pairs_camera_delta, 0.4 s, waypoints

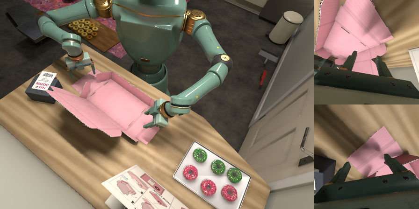R -394 -162 1012, -8 54 84, 91 -31 28, 100. L -46 68 854, -64 33 69, -5 88 -47, 56. Base. Camera 873, 8 -52 -85

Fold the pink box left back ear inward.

R: position x=-9 y=+1 z=+3 rotation rx=-1.6 ry=-9.0 rz=-20.9 | L: position x=-24 y=+37 z=-37 rotation rx=+4.8 ry=-12.8 rz=-21.3 grip=-54 | base forward=+0 left=+0 turn_left=+0.0
